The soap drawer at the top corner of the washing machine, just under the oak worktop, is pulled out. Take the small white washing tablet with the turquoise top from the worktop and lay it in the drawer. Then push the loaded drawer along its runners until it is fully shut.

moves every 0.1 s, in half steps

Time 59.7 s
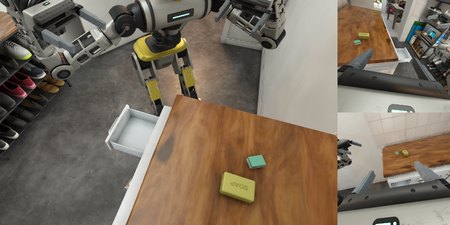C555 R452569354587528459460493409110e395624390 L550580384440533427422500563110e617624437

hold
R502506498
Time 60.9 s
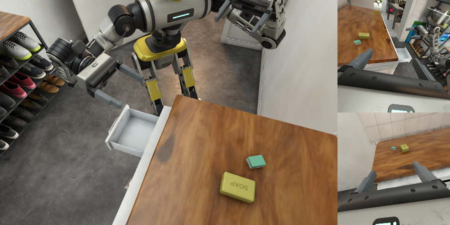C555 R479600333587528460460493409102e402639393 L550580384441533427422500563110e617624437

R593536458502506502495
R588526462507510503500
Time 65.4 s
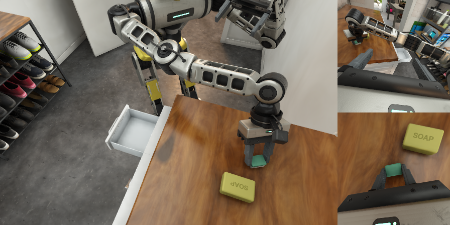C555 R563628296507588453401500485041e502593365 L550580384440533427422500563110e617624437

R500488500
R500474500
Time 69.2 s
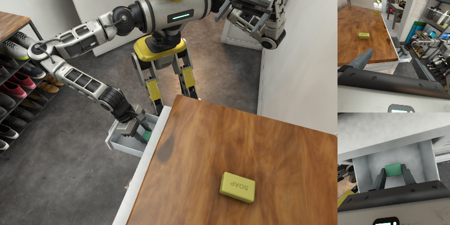C555 R480665335545588485468500405041e395606382 L550580384440533427422500563110e617624437

R500510500
hold
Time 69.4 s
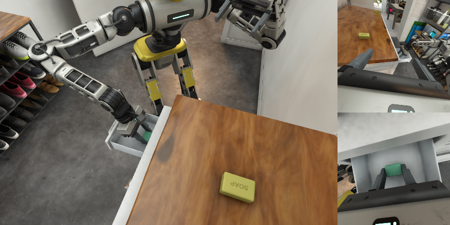C555 R480666335545588484467500405041e395606382 L550580384440533427422500563110e617624437

hold
R498502500500500500517
hold
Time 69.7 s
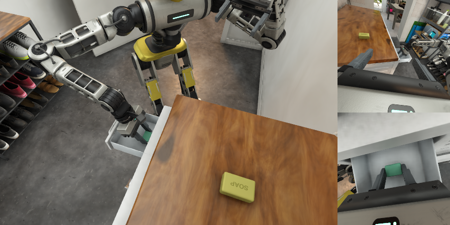C555 R480667335545588484468500405052e395606382 L550580384440533427422500563110e617624437

hold
hold
hold
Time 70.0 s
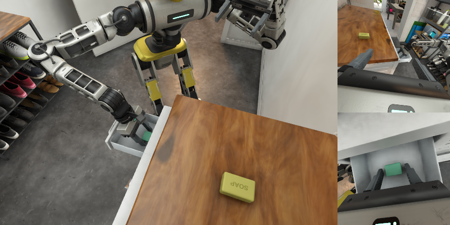C555 R480667335545588485467500405058e395606382 L550580384440533427422500563110e617624437

R500490500
R500478500
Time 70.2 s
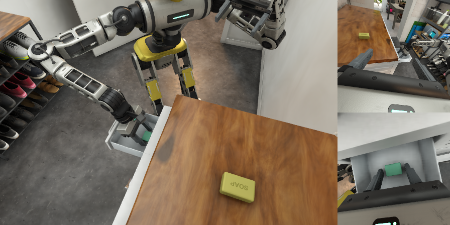C555 R480666335545588485468500405058e395606382 L550580383440533427422500563110e617624437

R490458502500502502500
R479438507501506504497
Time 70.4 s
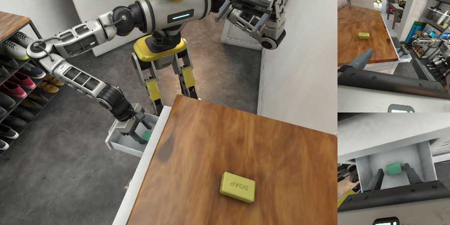C555 R479662335545588484467500406058e394604383 L550580383440533427422500563110e617624437

R460430513501508504500
R441434520503510503487
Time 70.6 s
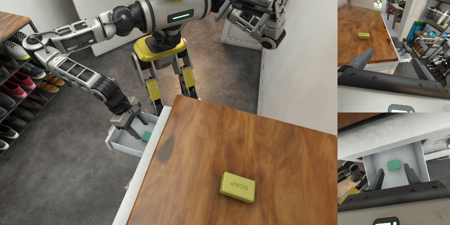C555 R475654336543589483464500407055e392599386 L550580383440533427422500563110e617624437

R424448526502512502500
R414462530502512502484
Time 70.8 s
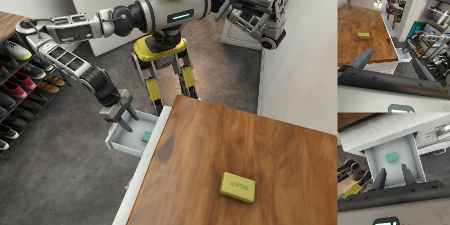C555 R467648339541589482460500408043e389590394 L550580383440533427422500563110e617624437

R409482533503512503500
R409500533503510505484
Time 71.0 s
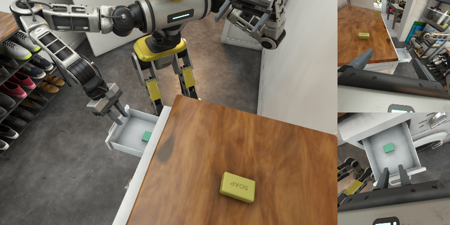C555 R457646343539590481455500410027e387580404 L550580384440533427422500563110e617624437

R414524530501510504500
R422544526501512504489
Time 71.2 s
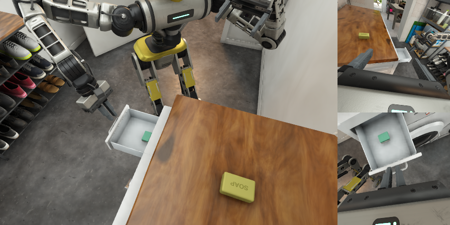C555 R447648346537591480452500412011e387575413 L550580384440533427422500563110e617624437

R443564519503512503500
R466576512503510503500
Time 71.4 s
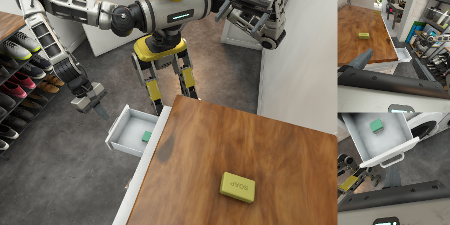C555 R441654348535591479448500415000e387573415 L550580384440533427422500563110e617624437

R483566506503508503500
R494546501501506504500
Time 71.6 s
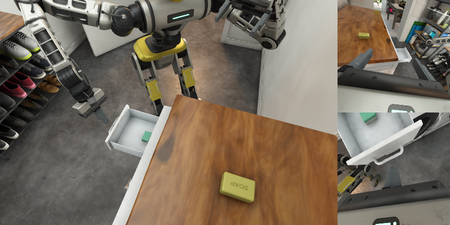C555 R439662349534592479445501416000e387574413 L550580383440533427422500563110e617624437

R500524500
R502508500
